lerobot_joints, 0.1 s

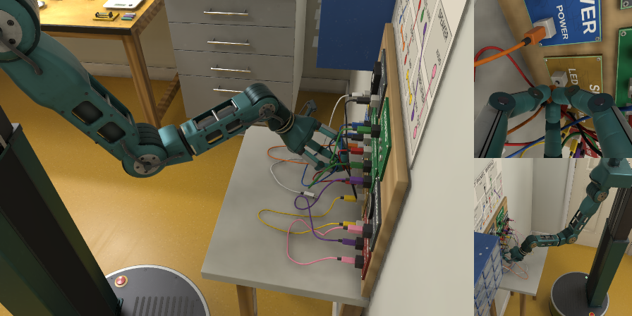R joints -23 17 88 -1 -67 71, 628 133 79, 82 -33 -47, 9 -74 67, 6, tips 0 -12 153, 6 4 150, -13 7 154. Torso joints 703. Camera 447 -539 746, -6 72 -69, 100 3 -6
{"j1.pos": -23.0, "j2.pos": 17.4, "j3.pos": 87.5, "j4.pos": -1.0, "j5.pos": -67.3, "j6.pos": 71.4, "grip.pos": 4, "thumb_x.pos": 0.0, "thumb_y.pos": -12.2, "thumb_z.pos": 153.3, "index_x.pos": 6.5, "index_y.pos": 3.7, "index_z.pos": 150.3, "middle_x.pos": -12.7, "middle_y.pos": 7.3, "middle_z.pos": 153.5, "t1.pos": 703.3}

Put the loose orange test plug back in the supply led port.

{"j1.pos": -22.6, "j2.pos": 17.9, "j3.pos": 86.8, "j4.pos": -0.7, "j5.pos": -67.2, "j6.pos": 71.0, "grip.pos": 0, "thumb_x.pos": 0.0, "thumb_y.pos": -6.6, "thumb_z.pos": 151.0, "index_x.pos": 6.2, "index_y.pos": 3.7, "index_z.pos": 150.4, "middle_x.pos": -5.8, "middle_y.pos": 3.1, "middle_z.pos": 150.3, "t1.pos": 703.3}
